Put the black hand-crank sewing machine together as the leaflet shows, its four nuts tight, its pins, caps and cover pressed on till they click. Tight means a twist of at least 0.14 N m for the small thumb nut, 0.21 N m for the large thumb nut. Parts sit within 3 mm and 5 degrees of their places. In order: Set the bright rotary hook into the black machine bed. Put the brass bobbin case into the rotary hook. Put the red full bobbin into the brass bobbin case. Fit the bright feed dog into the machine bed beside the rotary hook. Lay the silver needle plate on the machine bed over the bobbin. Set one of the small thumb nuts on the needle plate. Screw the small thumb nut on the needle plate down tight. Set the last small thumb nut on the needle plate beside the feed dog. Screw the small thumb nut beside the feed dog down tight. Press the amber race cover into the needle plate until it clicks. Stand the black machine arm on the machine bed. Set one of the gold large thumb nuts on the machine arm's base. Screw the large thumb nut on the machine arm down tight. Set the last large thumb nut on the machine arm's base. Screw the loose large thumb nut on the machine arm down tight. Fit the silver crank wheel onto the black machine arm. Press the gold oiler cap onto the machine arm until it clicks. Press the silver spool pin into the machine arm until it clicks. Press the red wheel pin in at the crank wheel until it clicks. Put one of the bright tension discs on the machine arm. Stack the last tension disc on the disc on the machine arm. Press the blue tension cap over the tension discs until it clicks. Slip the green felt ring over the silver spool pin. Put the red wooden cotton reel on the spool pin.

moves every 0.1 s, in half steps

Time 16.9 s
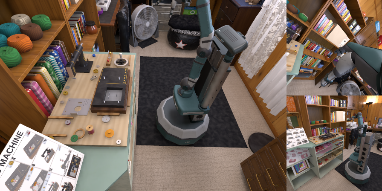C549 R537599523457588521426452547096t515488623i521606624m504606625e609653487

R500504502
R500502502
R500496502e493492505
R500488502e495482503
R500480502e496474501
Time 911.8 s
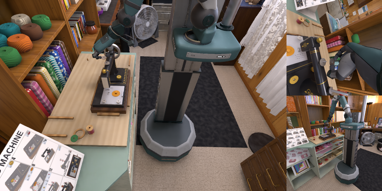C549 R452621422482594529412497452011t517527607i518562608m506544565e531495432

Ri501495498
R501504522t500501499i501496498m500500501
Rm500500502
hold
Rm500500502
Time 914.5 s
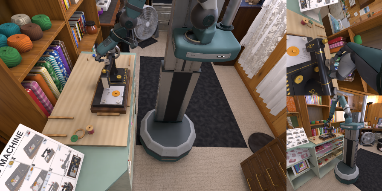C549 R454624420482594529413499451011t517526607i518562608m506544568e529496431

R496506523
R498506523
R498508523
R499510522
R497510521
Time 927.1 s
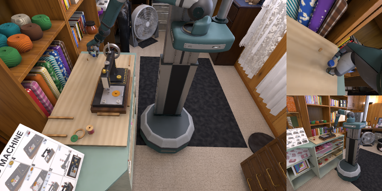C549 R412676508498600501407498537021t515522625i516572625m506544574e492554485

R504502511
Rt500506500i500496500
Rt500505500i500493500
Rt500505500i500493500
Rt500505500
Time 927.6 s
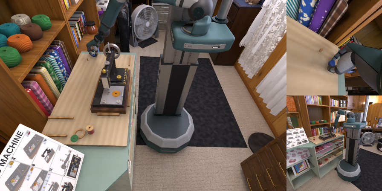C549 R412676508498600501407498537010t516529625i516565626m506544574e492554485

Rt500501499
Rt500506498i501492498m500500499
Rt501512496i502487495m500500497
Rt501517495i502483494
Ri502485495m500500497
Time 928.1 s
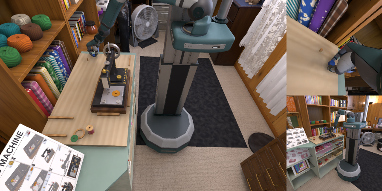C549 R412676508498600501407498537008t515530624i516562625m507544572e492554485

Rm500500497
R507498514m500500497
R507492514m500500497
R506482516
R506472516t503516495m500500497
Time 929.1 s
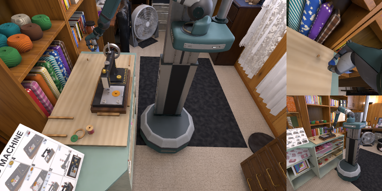C549 R414660503497600500406497535007t515531624i516562625m507544564e496539481

R545432437498486499500m500501499
R546436433498486499500
R545436431498486499500
R545438431498484499500
R546438429498484499500
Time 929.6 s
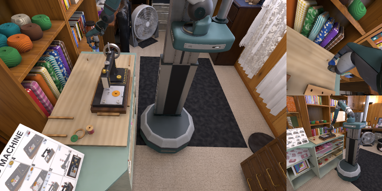C549 R425643482497600501403497524007t515531624i516562625m507545563e505519470

R546438429496484498500
R546436429496484498500
R545436431498482499500
R545438431498482499500
R543438432496482498500
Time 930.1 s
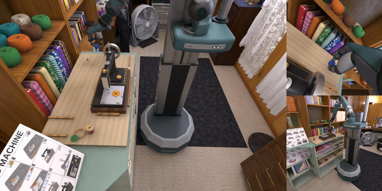C549 R435627462497600500401497511007t515531624i516562625m507545563e519503460

R543438432496482498500
R543436432498480499500
R543436432498478499500
R543438432496478498500
R542440429496478498500
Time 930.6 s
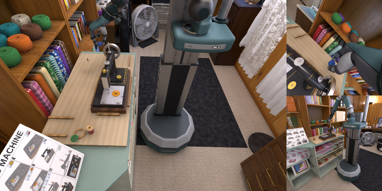C549 R447609438497600500400497493007t515531624i516562625m507545563e537493452

R539450430496478498500
R534488441496480498500
R525530456498484499500
R511558481498490499500
R501566503
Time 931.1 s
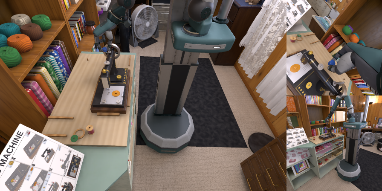C549 R456609421497600499402497479007t515531624i516562625m507545563e542492448

R495554515498498499500
R498538519
R499520522
hold
hold
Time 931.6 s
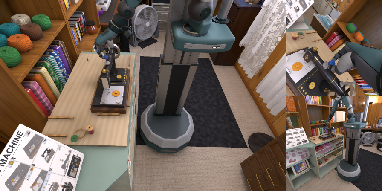C549 R456617420498600499402497478007t515531624i516562625m507545563e535494447

hold
hold
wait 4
Rt504516495
R495502520
R495504515498498499500
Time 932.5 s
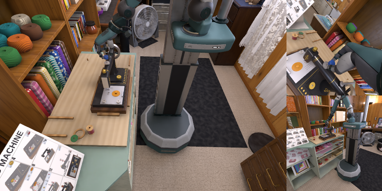C549 R456617420498600499402497478007t517531624i516562625m507545563e535494447

R496506514498496499500
R499508513
R498508514498496499500
hold
hold
Rt501515495
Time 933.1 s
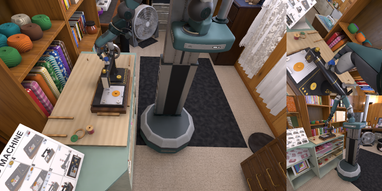C549 R456619418498600499403498476007t517531624i516562625m507545563e534495446

hold
hold
R495502524498500499500
R494502526
hold
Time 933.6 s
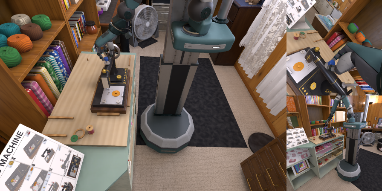C549 R456619419498600499403498477007t516531624i515562625m507545563e534495446

R495502524497500501500
R496502522
hold
hold
hold
R495504520
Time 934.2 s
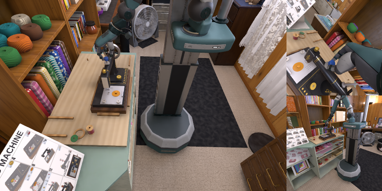C549 R456619419498600499403498478007t516531624i515562625m507545563e534495446

hold
R496506522
R496506522
R496508522
R497508521
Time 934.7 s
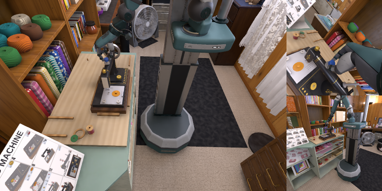C549 R456620419498600499403498478007t516531624i515562625m507545563e533496446

R497508521
R497508521
hold
hold
hold
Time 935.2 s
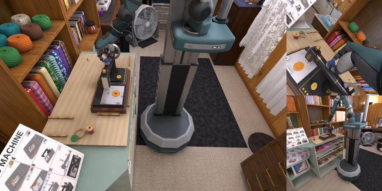C549 R456621419498600499403498477007t516531624i515563625m507545563e532496445

Rt501523492i504477491
Rt502529488i505471487
hold
Rt504529488i504470486
R494502522
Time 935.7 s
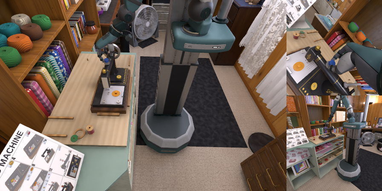C549 R456621419498600499403498477006t513532624i517562625m507545563e532496445

R496504522
R496508522t507529487i503471486
R496508522
R496508522
R496510522
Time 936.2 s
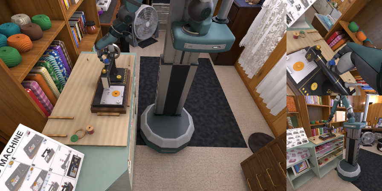C549 R456622419498600499403497478006t513533624i517562625m507545563e531497445

R496512522498500499500t508529488
R496512522
R496514522
hold
hold
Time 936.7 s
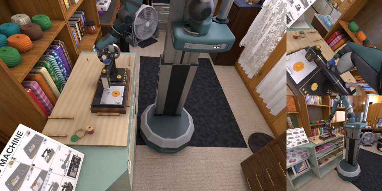C549 R456623419497600498403497478006t514532624i517561625m507545563e530497445

R496508522498500499500t505523492i502478491
R496504522t502508498i501492498
R496502522t500499500i501501500
R498500523t500497500i501503500
R496500522t501496500i501505500
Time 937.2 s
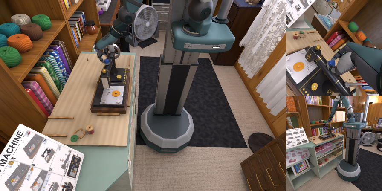C549 R456622419497600498402497478009t514530624i517564626m507545563e531497445

Rt501493500i499506500m500499505
Rt501495500i499506500m500498507
Ri499503500m500498508
Ri499500500m499500506
Rm499501504
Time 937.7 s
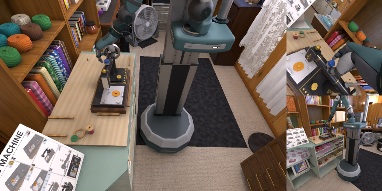C549 R456622419497600498402497478017t515524624i516570625m506543572e531497445

R496498522m500501503
R496486522m500500502
R497472521
R497454521
R497442521
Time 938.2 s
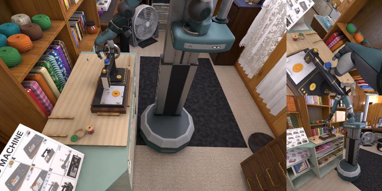C549 R456615419497600498402497478017t515524624i515569626m506543574e536494446

R496440522
R496450522
R496472522
R494492522
hold
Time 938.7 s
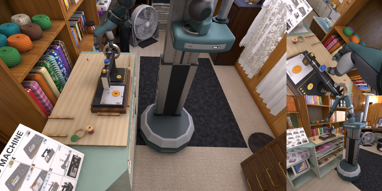C549 R456606419497600498402497478017t515524624i515569626m506543574e544491449

R494502522
hold
Rt500496501i499505501
Rt500485503i499517502
Rt500473501i500526500
Rt501470498i501530497
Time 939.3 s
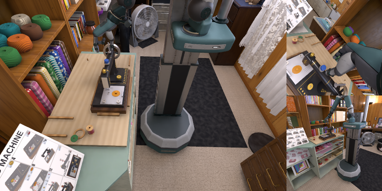C549 R456606419497600498402497478038t515511627i514584627m506543574e544491448

Rt501477496i501521496
hold
Rt500494499i500504499
hold
hold
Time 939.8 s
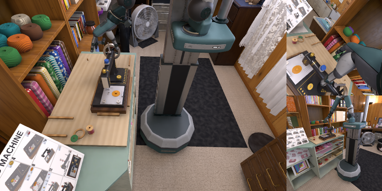C549 R456606419497600498402497478072t515488623i515606623m506543574e544491448

R489508506496498498500t500506502i500493502
R479518488495496497500t500516501i500488502
R470528470493496497500i500487501
R463534456493496497500t500511499i500487496
R459538446491496496500t500507494i500489490
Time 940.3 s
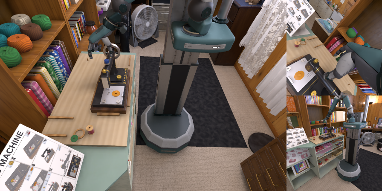C549 R451611410500600495403498477049t515503624i515591625m506543574e536494444

R457542436488498497500t500510488i500487483
R455544431488498497500t500511484i500490486
R454544428489498495500i500497492
R455544426489498495500t500505492i500498497
R453544425489500495500t500503499i501498499m500500499
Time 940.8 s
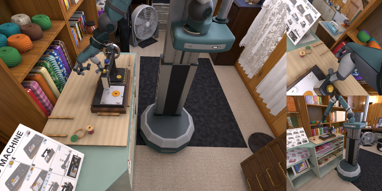C549 R442621390504599489403501476030t516515608i516578608m506543574e521505433

R453544425489500495500t500501499i500499500m500501500
R453544425489502495500
R455544426489502495500m500500501
R453544425489502495500
R453544425491502496500
